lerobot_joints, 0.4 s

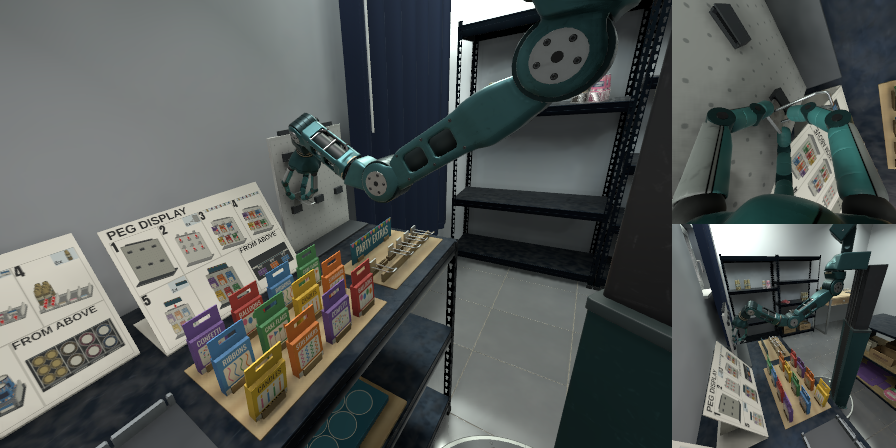R joints -27 51 71 -32 -79 -123, 679 248 202, 31 18 -93, -84 51 -18, 25, tips 0 -23 152, 11 7 149, -22 13 152. Torso joints 673. Base. Camera -236 462 462, 88 -31 -37, -37 -92 -11
{"j1.pos": -27.4, "j2.pos": 50.9, "j3.pos": 71.3, "j4.pos": -32.2, "j5.pos": -78.9, "j6.pos": -123.0, "grip.pos": 17, "thumb_x.pos": 0.0, "thumb_y.pos": -23.0, "thumb_z.pos": 152.4, "index_x.pos": 11.5, "index_y.pos": 6.6, "index_z.pos": 148.7, "middle_x.pos": -22.0, "middle_y.pos": 12.7, "middle_z.pos": 152.2, "t1.pos": 673.1, "forward.pos": 0.0, "left.pos": 0.0, "turn_left.pos": 0.0}

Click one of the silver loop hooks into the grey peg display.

{"j1.pos": -27.4, "j2.pos": 51.5, "j3.pos": 67.6, "j4.pos": -32.6, "j5.pos": -76.4, "j6.pos": -121.2, "grip.pos": 7, "thumb_x.pos": 0.0, "thumb_y.pos": -16.1, "thumb_z.pos": 149.4, "index_x.pos": 11.5, "index_y.pos": 6.6, "index_z.pos": 148.5, "middle_x.pos": -13.4, "middle_y.pos": 7.9, "middle_z.pos": 149.0, "t1.pos": 673.1, "forward.pos": 0.0, "left.pos": 0.0, "turn_left.pos": 0.0}
